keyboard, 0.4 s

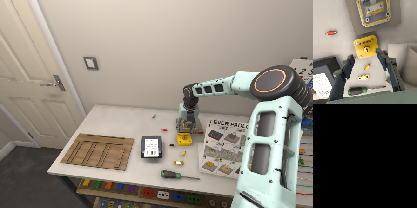R 171 656 560, 0 100 1, 100 0 2, 66. Base. Camera 773, 0 63 77, 100 0 0

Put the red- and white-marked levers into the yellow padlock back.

> a26 f11 s88
